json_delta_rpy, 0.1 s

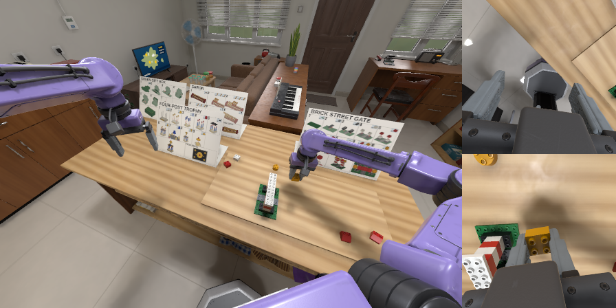R 464 -407 116, 1 0 -100, -42 -91 0, 31. L 559 177 335, 0 0 -100, 0 -100 0, 94. Base. Camera 129 -21 671, 69 -18 -70, -25 -97 0

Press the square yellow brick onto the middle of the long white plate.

{"right": {"position": {"x": -4.7, "y": 23.6, "z": 10.2}, "rotation": {"roll": 0.0, "pitch": -0.2, "yaw": -1.4}, "grip": 0.00}}
